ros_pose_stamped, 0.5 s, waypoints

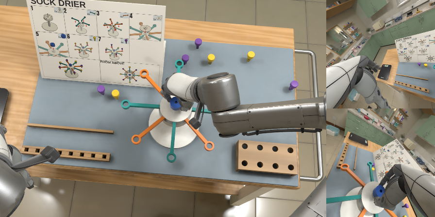R 519 -437 208, -2 1 -100, 98 19 -2, 16, tips 15 27 134, 18 72 135, 7 48 68, -11 47 60. L 559 -50 483, 0 0 -100, -100 0 0, 104, tips 9 10 133, 25 -112 135, 6 -113 135, -11 -113 131. Base. Camera 258 -165 1165, 27 -23 -94, -64 -77 1
right_pose: {position: {x: 0.5188, y: -0.4366, z: 0.2078}, orientation: {x: -0.635, y: -0.773, z: 0.003, w: 0.010}}
right_gripper: {position: 0.0165}
right_thumb: {thumb_x: 0.0148, thumb_y: 0.0275, thumb_z: 0.1340}
right_index: {index_x: 0.0176, index_y: 0.0722, index_z: 0.1348}
right_middle: {middle_x: 0.0070, middle_y: 0.0482, middle_z: 0.0680}
right_ring: {ring_x: -0.0112, ring_y: 0.0465, ring_z: 0.0599}
left_pose: {position: {x: 0.5587, y: -0.0496, z: 0.4830}, orientation: {x: 0.707, y: -0.707, z: -0.001, w: 0.000}}
left_gripper: {position: 0.1037}
left_thumb: {thumb_x: 0.0088, thumb_y: 0.0099, thumb_z: 0.1331}
left_index: {index_x: 0.0249, index_y: -0.1125, index_z: 0.1348}
left_middle: {middle_x: 0.0065, middle_y: -0.1126, middle_z: 0.1353}
left_ring: {ring_x: -0.0114, ring_y: -0.1132, ring_z: 0.1313}
base: {forward: 0.0000, left: 0.0000, turn_left: 0.000}

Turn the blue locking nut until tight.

right_pose: {position: {x: 0.5201, y: -0.4391, z: 0.2066}, orientation: {x: -0.929, y: -0.371, z: 0.001, w: 0.003}}
right_gripper: {position: 0.0019}
right_thumb: {thumb_x: 0.0178, thumb_y: 0.0496, thumb_z: 0.1270}
right_index: {index_x: 0.0196, index_y: 0.0529, index_z: 0.1288}
right_middle: {middle_x: 0.0070, middle_y: 0.0482, middle_z: 0.0679}
right_ring: {ring_x: -0.0111, ring_y: 0.0457, ring_z: 0.0605}
left_pose: {position: {x: 0.5589, y: -0.0492, z: 0.4829}, orientation: {x: 0.707, y: -0.707, z: -0.001, w: 0.000}}
base: {forward: 0.0000, left: -0.0005, turn_left: 0.000}
